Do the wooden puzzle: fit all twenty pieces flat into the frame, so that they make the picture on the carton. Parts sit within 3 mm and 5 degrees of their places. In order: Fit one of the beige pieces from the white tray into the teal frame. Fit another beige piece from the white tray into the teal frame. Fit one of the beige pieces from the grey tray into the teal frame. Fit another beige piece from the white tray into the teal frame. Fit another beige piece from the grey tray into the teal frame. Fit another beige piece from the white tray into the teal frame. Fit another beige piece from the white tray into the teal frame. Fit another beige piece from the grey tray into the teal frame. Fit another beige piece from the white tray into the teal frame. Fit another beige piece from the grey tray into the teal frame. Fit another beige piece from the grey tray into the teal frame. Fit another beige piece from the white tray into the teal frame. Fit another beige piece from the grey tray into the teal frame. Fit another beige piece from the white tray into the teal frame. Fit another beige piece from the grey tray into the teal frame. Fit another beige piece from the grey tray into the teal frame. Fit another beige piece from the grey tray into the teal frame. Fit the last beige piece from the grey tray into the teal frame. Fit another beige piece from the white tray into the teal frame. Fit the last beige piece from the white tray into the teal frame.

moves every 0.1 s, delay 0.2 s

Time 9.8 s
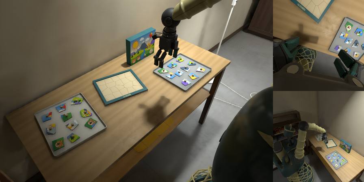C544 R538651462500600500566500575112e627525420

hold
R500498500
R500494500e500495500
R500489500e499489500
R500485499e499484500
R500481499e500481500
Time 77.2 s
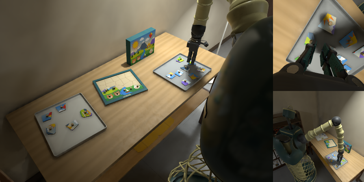C544 R596699536500600500454500411023e591524509

R509502503500508499500
R506501502
R503500501500502500500
hold
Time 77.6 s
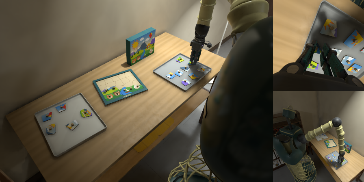C544 R602701538500600500439500421023e593526510

hold
hold
hold
R499505499
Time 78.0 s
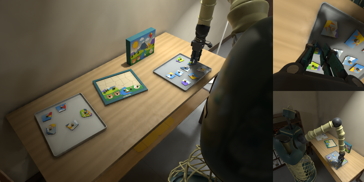C544 R602701539500600499438499422023e593526510

R499510499
R500512499
R500511500
R500507500
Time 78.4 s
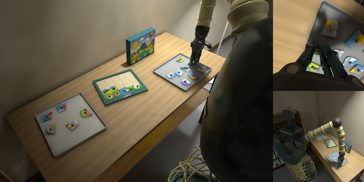C544 R602704538500600500438500422023e594530512

R500503500
R500502499
hold
hold
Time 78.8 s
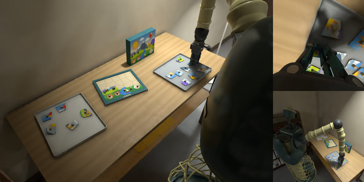C544 R602707539500600499438499422023e594532513

hold
hold
R499499497
R499498496
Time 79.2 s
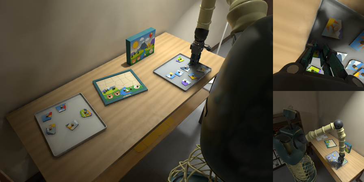C544 R602707539500600499438499422023e594531513

hold
hold
hold
hold
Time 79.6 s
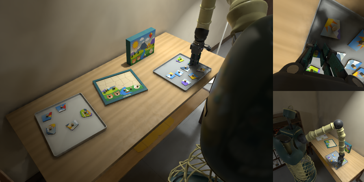C544 R602707538500600500438500422023e594530512

hold
hold
hold
hold
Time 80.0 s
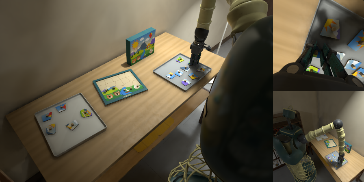C544 R602707538500600500438500422023e594531513

hold
hold
hold
hold
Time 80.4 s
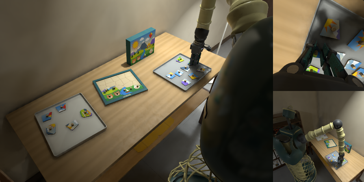C544 R602707538500600500438500422023e594532513

R500499499
hold
hold
hold
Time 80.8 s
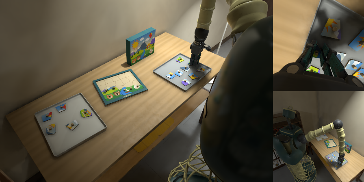C544 R602707538500600499438499422023e594531513

hold
hold
hold
R500499499501500500477
hold
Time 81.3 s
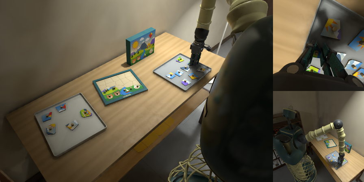C544 R602707538500600500438500422023e594531513

hold
R500500499
hold
hold
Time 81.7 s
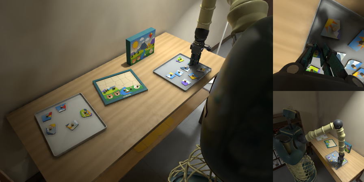C544 R602707538500600500438500422015e595531513

hold
R498490499
R495477498
R484476493500493500500
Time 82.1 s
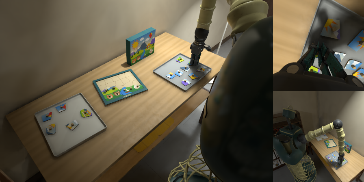C544 R602705538500600500438500422011e594530512

R471484486499484500500
R458490481500476499500
R448491478500469500500
R445492475499466500500
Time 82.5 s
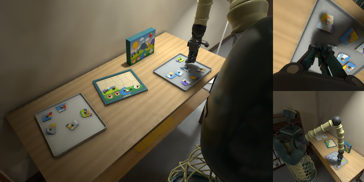C544 R590698533500600500456500410011e585522507

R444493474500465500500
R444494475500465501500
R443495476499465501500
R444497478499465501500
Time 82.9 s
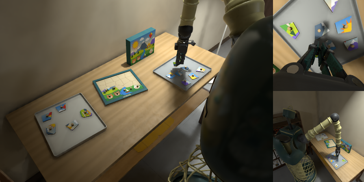C544 R566695522501600501507501400011e568519500

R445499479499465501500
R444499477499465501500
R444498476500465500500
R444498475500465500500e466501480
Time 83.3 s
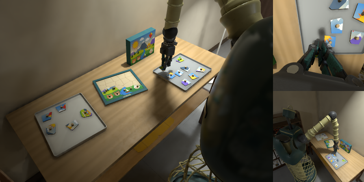C544 R542694512500600500557500418000e550518492

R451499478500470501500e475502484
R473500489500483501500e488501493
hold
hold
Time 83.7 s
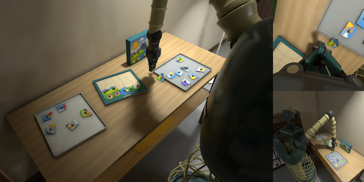C544 R522694504501600501585500448000e538519484

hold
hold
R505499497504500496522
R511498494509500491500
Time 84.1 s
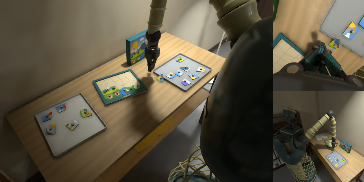C544 R522694504500600500585500448000e538519485

R517498490511500489500
R522500487511500489500
R523503488511500489500
R520506491510500489500
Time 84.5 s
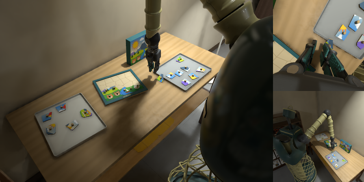C544 R529694500514598514585495448022e516521464

R514506493510500489500
R509504495510500490500
R505502496507500493500
R503501498
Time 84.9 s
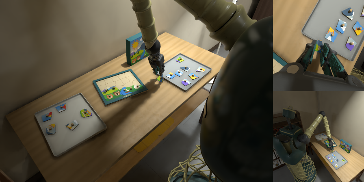C544 R536696498529591529584490447022e494534440

R502501500
hold
hold
hold
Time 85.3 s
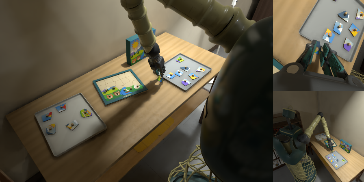C544 R537697497531590531584489446022e491536436

hold
hold
R501500501
R501501502
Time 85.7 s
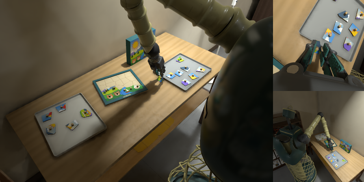C544 R537697497531590531584489446022e491536436

hold
hold
hold
R500503499501500498500
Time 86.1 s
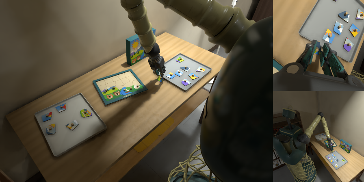C544 R537697498531590531584489446022e491537437

R500507499503500497500
R501509500
R503509502501500499500
R505510504
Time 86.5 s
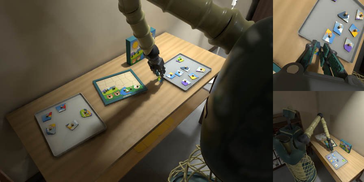C544 R537700498534588533583488446022e487542433

R505510504
R503508502
R501504501
hold
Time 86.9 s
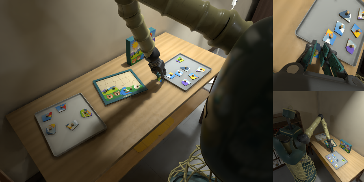C544 R539704499534588533583488446022e486547435

hold
hold
hold
hold
hold
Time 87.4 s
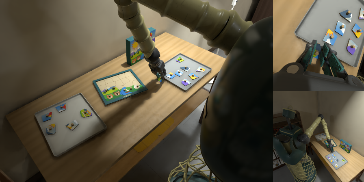C544 R539704499534588533583488446022e486547436

R499499499
hold
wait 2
R500500500500500500478
hold
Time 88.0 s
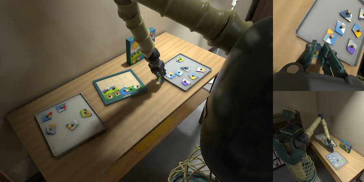C544 R539704499534588533583488446022e486547435

hold
hold
R499492499
R496478499499498499500
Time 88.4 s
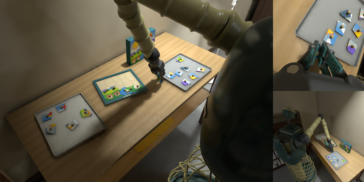C544 R539704499534588533583488446011e486547435

R487474496494493501500
R475481492486487505500
R463489490480479508500
R452493489478472510500
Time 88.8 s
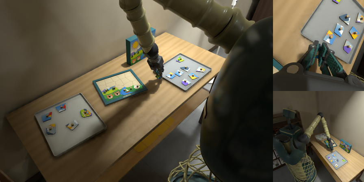C544 R533695497528592528589486457011e495532440

R445494486479468511500
R444496485481467513500
R446499486485467511500e548497554
R446502487492466506500
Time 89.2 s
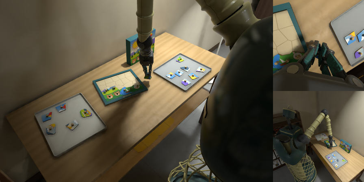C544 R511693491507600506600493504011e520518467

R444504486497466502500
R444507484499466501500
R449508485500467501500
R456510488500471501500
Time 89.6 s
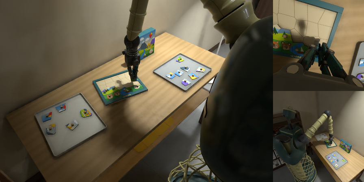C544 R487695486501600500585499553011e521522472

R464511491500477500500
R474509494500483500500
R483506495500489501500
R492504497
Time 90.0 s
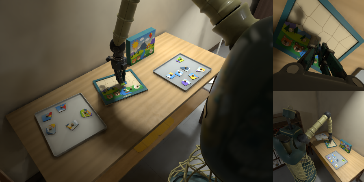C544 R471699482501600500560499580011e514529471

R497502499500499501500
hold
hold
hold
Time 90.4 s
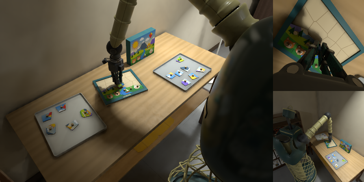C544 R469700481500600500557500582011e513531471

R500504500
R500510500
R500511499
R500507499
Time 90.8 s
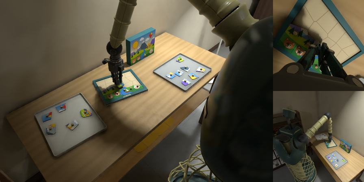C544 R469702481500600500557500582011e512533472

R500504499
R501503499
R500504500
R500504500
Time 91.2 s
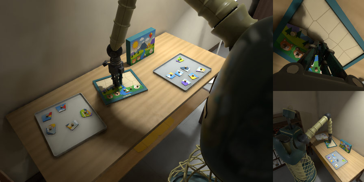C544 R469705481500600500557500582011e511535472

hold
hold
R500501500
R500500500
hold
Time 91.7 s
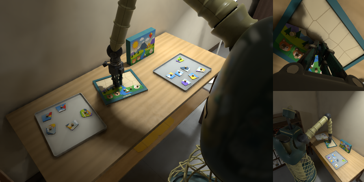C544 R469705481500600500557500582011e511536472

hold
R500500499500500500515
R500500499500500500511
R500500500
hold
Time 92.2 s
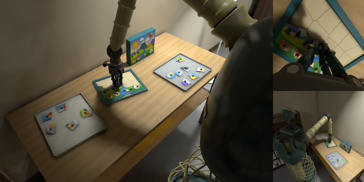C544 R469705481500600500557500582026e511536472

R499494499
R498484496e509488501
R492479490500501500500e506485495
R485482481500504500500
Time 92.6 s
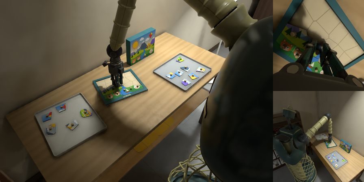C544 R468702480500600500557500582022e512533472

R477488471500508500500
R470490463500510500500
R466491459500512500500
R466493459500512500500
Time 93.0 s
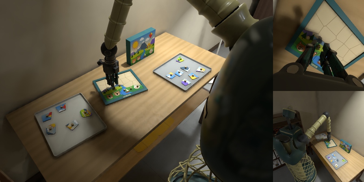C544 R459696469500600500565500576022e507529461

R466497459500512500500
R467500459500512500500
R467503459500512500500e480509467
R466505458499512500500e481511468
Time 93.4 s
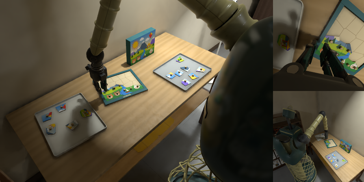C544 R444695451500600500578499562022e497530444

R469507462499511501500e481513468
R473508467500510501500e484513471
R479508474500508500500
R486508482500505500500
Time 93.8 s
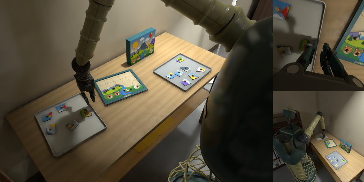C544 R431697434500600500588500548022e489535430

R491505489500503501500
R495503494
R498502497
hold
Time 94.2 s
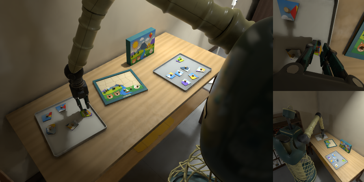C544 R426700428500600500590500543022e486539424

hold
hold
R500505500
R500511500
R500513500
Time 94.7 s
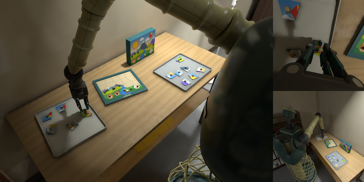C544 R426700428500600500590500544022e486540424

R500512500
R501508500
R501504500
hold
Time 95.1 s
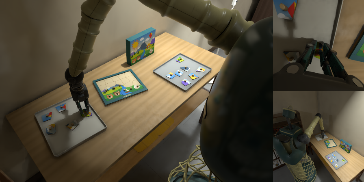C544 R426706428500600500590500544022e484544424

hold
R500500499
hold
R500500500500500500478
hold
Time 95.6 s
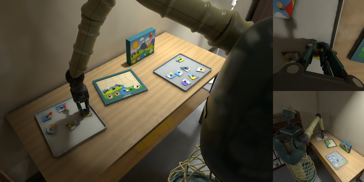C544 R426707428500600500590500544022e484544424

hold
hold
R501497500
R503485502
